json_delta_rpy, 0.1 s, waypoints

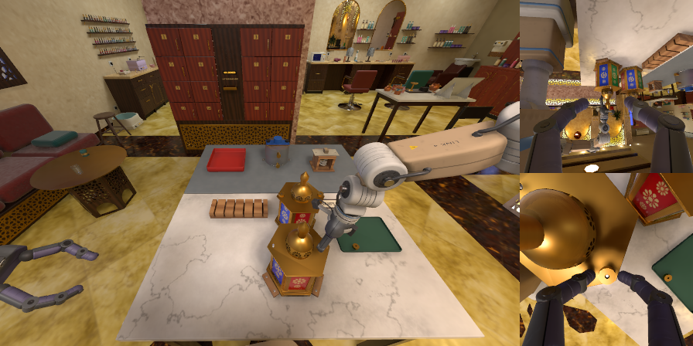R 347 -255 197, 5 8 -100, 58 -81 -4, 30, tips 0 -23 146, 0 23 147. L 303 328 320, 9 -82 -57, 99 11 0, 49, tips 0 33 146, 0 -32 147. Base. Camera 100 -12 702, 77 -12 -63, -15 -99 0

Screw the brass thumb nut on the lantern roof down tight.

{"right": {"position": {"x": 0.1, "y": -0.4, "z": -1.8}, "rotation": {"roll": 0.8, "pitch": -0.8, "yaw": 5.1}, "grip": 0.23, "thumb": {"thumb_x": 0.0, "thumb_y": 1.4, "thumb_z": -0.2}, "index": {"index_x": 0.0, "index_y": 0.1, "index_z": -0.1}}, "left": {"position": {"x": 0.3, "y": 0.3, "z": -0.4}, "rotation": {"roll": 0.1, "pitch": 0.0, "yaw": -0.1}, "thumb": {"thumb_x": 0.0, "thumb_y": 0.4, "thumb_z": -0.5}, "index": {"index_x": 0.0, "index_y": -1.1, "index_z": -0.4}}, "base": {"forward": -0.1, "left": 0.0, "turn_left": 0.1}}
